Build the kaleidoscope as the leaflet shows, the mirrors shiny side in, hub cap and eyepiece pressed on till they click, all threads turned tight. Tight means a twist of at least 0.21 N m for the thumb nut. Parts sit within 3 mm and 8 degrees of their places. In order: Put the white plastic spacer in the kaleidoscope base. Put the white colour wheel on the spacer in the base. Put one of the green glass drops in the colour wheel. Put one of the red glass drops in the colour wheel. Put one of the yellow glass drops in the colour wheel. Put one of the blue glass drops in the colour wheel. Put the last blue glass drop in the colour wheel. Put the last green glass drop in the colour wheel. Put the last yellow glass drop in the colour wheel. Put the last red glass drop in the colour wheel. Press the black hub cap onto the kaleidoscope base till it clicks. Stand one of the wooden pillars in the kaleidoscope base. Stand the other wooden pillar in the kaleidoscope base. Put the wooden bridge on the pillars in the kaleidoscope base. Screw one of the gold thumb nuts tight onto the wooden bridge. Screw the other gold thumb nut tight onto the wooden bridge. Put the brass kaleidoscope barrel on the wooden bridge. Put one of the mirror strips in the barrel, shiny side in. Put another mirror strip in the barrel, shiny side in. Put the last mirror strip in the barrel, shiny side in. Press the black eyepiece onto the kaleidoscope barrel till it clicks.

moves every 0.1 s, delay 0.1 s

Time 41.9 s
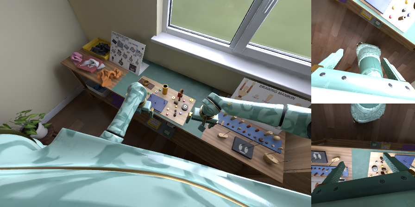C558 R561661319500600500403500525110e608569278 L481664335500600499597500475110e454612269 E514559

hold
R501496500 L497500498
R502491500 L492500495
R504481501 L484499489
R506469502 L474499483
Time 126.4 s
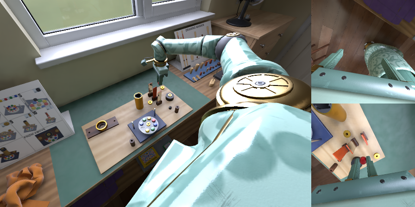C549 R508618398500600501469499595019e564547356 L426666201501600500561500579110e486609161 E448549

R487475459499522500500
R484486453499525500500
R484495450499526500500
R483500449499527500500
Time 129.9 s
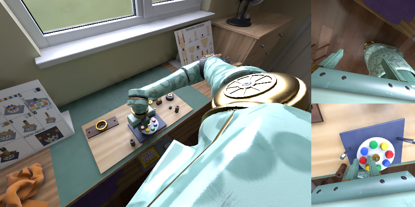C549 R486638332500600500578500563027e552564355 L426666201501600500561500579110e486609161 E448549

R502479502
R505470505500501500505
R513468513500503500500
R522472522500506500507
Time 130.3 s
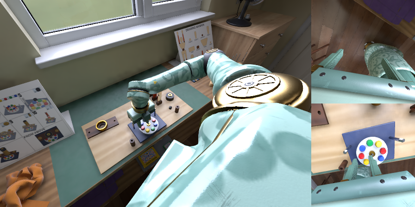C549 R489627335500600500579500561032e557558356 L426666201501600500561500579110e486609161 E448549

R530482530500508500500
R534493534500509500500
R537499538500510499500
R538501538500510499500
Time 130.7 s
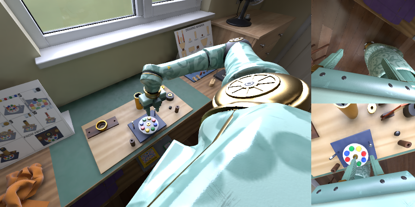C549 R501622347500600500586500552039e569550354 L426666201501600500561500579110e486609161 E448549

R538505538500510500500
R537512537500509500500
R534522534500508500500
R531530531500508500500
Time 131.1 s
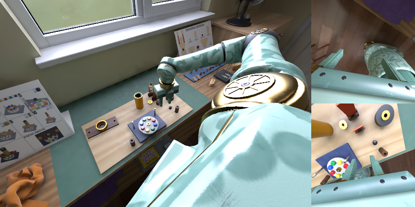C549 R517626363500600500592500539039e580542349 L426666201501600500561500579110e486609161 E448549

R522532522500506500500
R513529512501503500500
R505520504501501500500
R501510501
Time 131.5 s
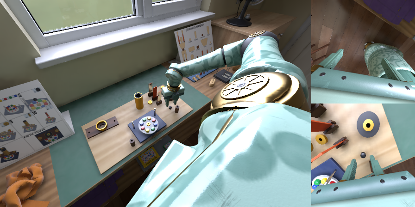C549 R525639371500600500595500533039e581543349 L426665200501600500561500579110e486609161 E448549

hold
hold
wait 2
R500502500500500500496
R499505500500500500493
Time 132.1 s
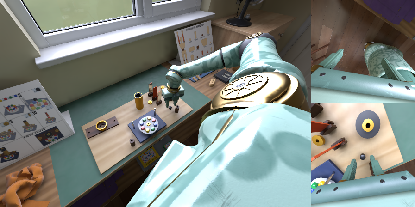C549 R525640372500600500595500532039e580545349 L426666201501600500561500579110e486609161 E448549

R499509500
R499512500
R500510500
R500506500
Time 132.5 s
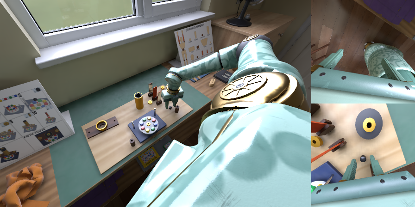C549 R525644372500600500595500533039e579547350 L426666201501600500561500579110e486609161 E448549

R500503500
hold
hold
R500499500500500500476
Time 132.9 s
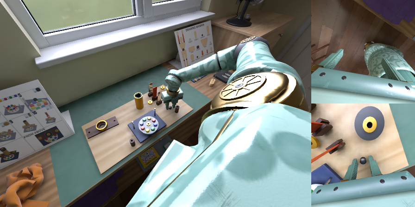C549 R525646372500600500595500533032e578548350 L426666201501600500561500579110e486609161 E448549

hold
hold
hold
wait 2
R500495500
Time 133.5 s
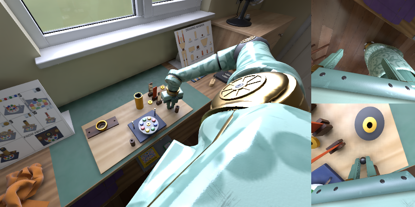C549 R525646372500600500595500532017e578548350 L426666201501600500561500579110e486609161 E448549

R500489499
R498477497
R494465493500501500500
R484459483500503500500
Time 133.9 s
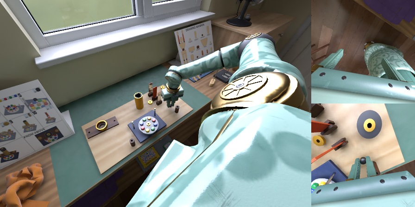C549 R524639371500600500595500532017e580545349 L426665200501600500561500579110e486609161 E448549

R475459473499505500500
R467468465499507499500
R463480461499507499500
R461494459500507500500e473519512
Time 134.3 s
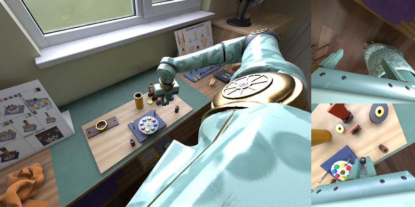C549 R511623357500600500597500523017e578544351 L426666201501600500561500579110e486609161 E448549

R461505459500508500500e467522513
R465516463500507500500
R470523468499505500500
R480519478499504501500
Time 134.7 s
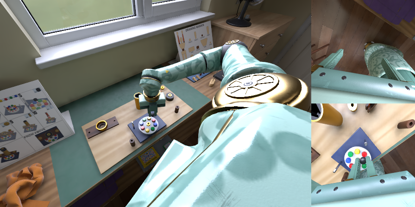C549 R496629342501600500599499514017e564555355 L426666201501600500561500579110e486609161 E448549

R490511488500502501500
R497505495
hold
hold
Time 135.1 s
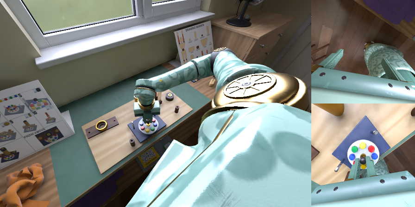C549 R493632338500600500599500512017e561558355 L426666201501600500561500579110e486609161 E448549

hold
R500501500
R500503500
R501504499
R501504499
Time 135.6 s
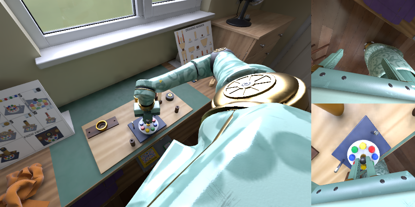C549 R493633338500600500599500512017e561559355 L426666201501600500561500579110e486609161 E448549

R500504500
R500505500
R500505500
R500505500
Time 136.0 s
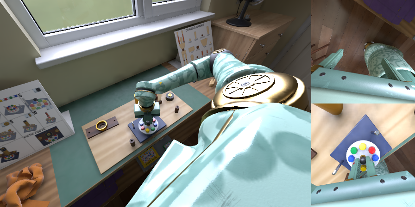C549 R493635338500600500599500512017e560560355 L426666201501600500561500579110e486609161 E448549

R500505500
R500507500
R500507500
hold
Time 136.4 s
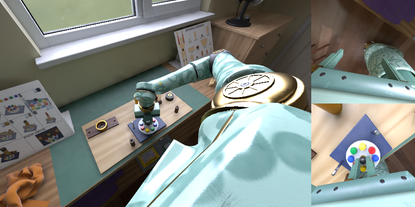C549 R493636339500600500599500512017e560560355 L426666201501600500561500579110e485609162 E448549

R500506500
R500504500
R500502500
R500500500
R500499500
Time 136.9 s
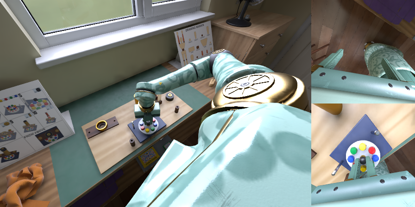C549 R493636338500600500599500512017e560560355 L426666201501600500561500579110e486609161 E448549

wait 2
R500500500
R500501500500500500510
R500502500500500500507
hold
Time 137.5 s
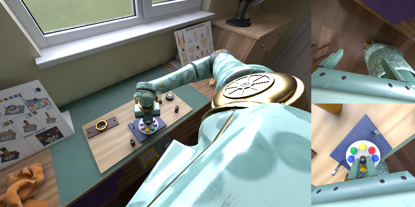C549 R493636338500600500599500512027e560560355 L426666201501600500561500579110e486609161 E448549

hold
R500499499
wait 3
R500496500
R500491500
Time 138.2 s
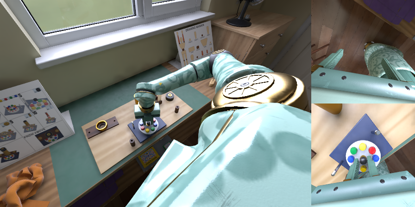C549 R493636338500600500599500512024e560560355 L426666201501600500561500579110e486609161 E448549

R502481501500501500500
R505473503500502500505
R513472509500504500500
R523478514500506500508
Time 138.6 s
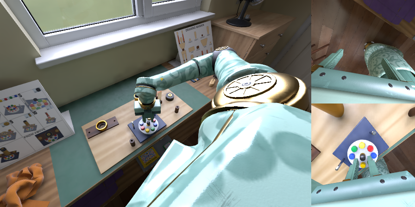C549 R494627339500600500600500510029e565555355 L426666201501600500561500579110e486609161 E448549

R532487521500509500500
R539495526500511499503
R542499528500512499500
R542501528500513500500
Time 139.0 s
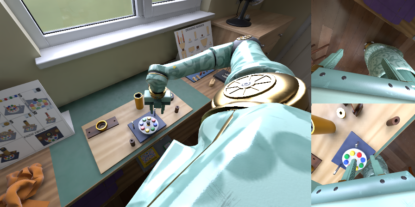C549 R509623349500600500600500496040e579544350 L426666201501600500561500579110e486609161 E448549

R542506528500513500500
R541512528500512500500
R536518524500511500500
R530521519500509500500
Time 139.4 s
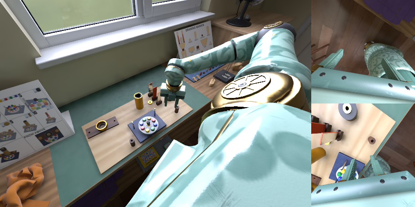C549 R526626361500600500597500478040e587535345 L426666201501600500561500579110e486609161 E448549

R519516512500505500500
R510509507501502499500
R504504502501501499500
R501501500
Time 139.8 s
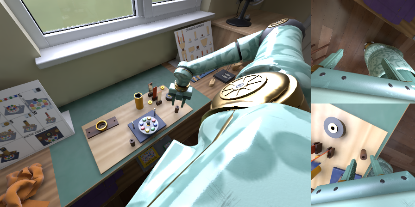C549 R533632365501600500596500471040e588535345 L426666201501600500561500579110e486609161 E448549

hold
hold
R500503500500500500497
R500507499500500500496
R500512499
